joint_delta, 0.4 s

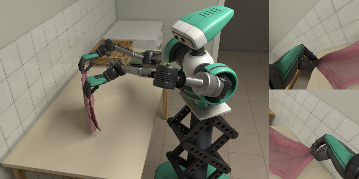R joints 37 53 -7 106 44 -66 23, 602 -355 287, 41 6 -91, 91 -5 40, 0, tips 16 43 122, 22 58 127, 4 58 128, -13 48 122, -28 50 110. L joints 120 10 -112 90 50 -63 99, 612 -77 293, 41 -8 -91, -91 -1 -41, 0, tips 18 -37 124, 22 -53 127, 5 -51 127, -13 -47 122, -28 -49 109. Torso joints 270. Base. Camera 676 1178 1046, -21 -83 -52, -96 27 -4

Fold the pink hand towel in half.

R459491506561332458651500t505532481i496474488m500483491r500500500l500500500 L452484489378466694401499t502461478i497528486m500514492r500500500l500499500 B500500500
